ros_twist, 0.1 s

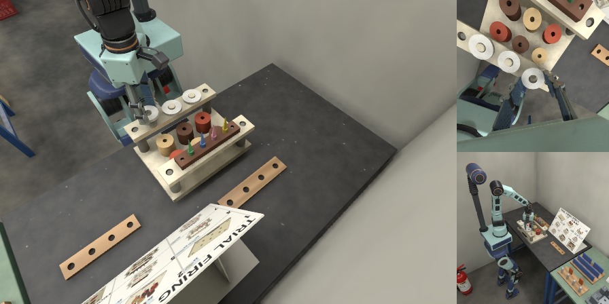R 299 -102 164, 1 -1 -100, 67 -74 1, 54. Base. Camera 751 -252 628, -38 39 -84, 69 73 3

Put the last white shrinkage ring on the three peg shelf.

twist: {linear: {x: 0.010, y: -0.006, z: -0.011}, angular: {x: 0.00, y: 0.00, z: 0.00}}
gripper: {position: 0.044}
cmd_vel: {linear: {x: 0.000, y: 0.000}, angular: {z: 0.00}}
